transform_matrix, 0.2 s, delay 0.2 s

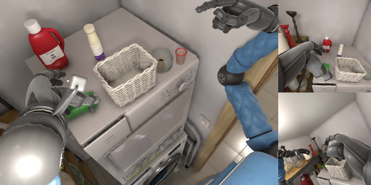R 326 -200 1989, 9 97 -22, 92 1 40, 0, tips 35 77 94, 30 110 120, 6 40 65, -13 38 60. L 430 133 1974, 30 -58 -76, -94 -31 -13, 84, tips 17 4 123, 28 -97 125, 6 -97 125, -17 -97 121. Camera 137 153 2294, 49 -29 -82, -63 -77 -10
right matrix: -0.390 0.916 0.089 0.326 0.237 0.006 0.971 -0.200 0.890 0.400 -0.220 1.989; gripper: 0.000; thumb: 0.035 0.077 0.094; index: 0.030 0.110 0.120; middle: 0.006 0.040 0.065; ring: -0.013 0.038 0.060
left matrix: 0.161 -0.941 0.298 0.430 -0.756 -0.311 -0.576 0.133 0.635 -0.133 -0.761 1.974; gripper: 0.084; thumb: 0.017 0.004 0.123; index: 0.028 -0.097 0.125; middle: 0.006 -0.097 0.125; ring: -0.017 -0.097 0.121

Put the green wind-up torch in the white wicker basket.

right matrix: -0.391 0.916 0.089 0.326 0.237 0.007 0.971 -0.200 0.889 0.401 -0.220 1.989; thumb: 0.036 0.077 0.095; index: 0.029 0.110 0.120; ring: -0.013 0.037 0.060
left matrix: 0.034 -0.977 0.210 0.505 -0.901 -0.120 -0.416 0.129 0.432 -0.175 -0.885 1.916; index: 0.028 -0.096 0.124; ring: -0.018 -0.097 0.121
